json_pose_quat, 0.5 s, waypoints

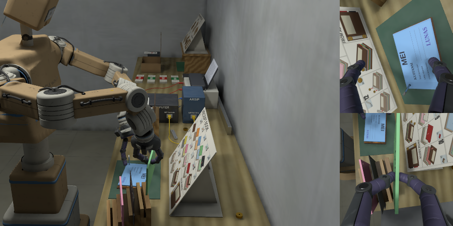R 470 -265 236, 9 49 -87, 99 -13 3, 0, tips 0 -7 145, 0 8 144. L 414 -4 102, 33 -38 -86, -83 32 -46, 120, tips 0 69 146, 0 -68 147. Base. Camera 510 -1379 859, 2 93 -37, 100 -1 2
{"right": {"position": [0.470, -0.265, 0.236], "rotation": [0.158, -0.726, -0.638, -0.202], "gripper": 0.000, "thumb": [0.000, -0.007, 0.145], "index": [0.000, 0.008, 0.144]}, "left": {"position": [0.414, -0.004, 0.102], "rotation": [0.039, -0.522, 0.811, -0.259], "gripper": 0.120, "thumb": [0.000, 0.069, 0.146], "index": [0.000, -0.068, 0.147]}, "base": [0.000, 0.000, 0.000]}

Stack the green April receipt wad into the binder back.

{"right": {"position": [0.498, -0.156, 0.230], "rotation": [0.223, -0.747, -0.602, -0.170], "thumb": [0.000, 0.021, 0.126], "index": [0.000, -0.030, 0.117]}, "left": {"position": [0.426, -0.015, 0.144], "rotation": [0.173, -0.420, 0.826, -0.333]}}
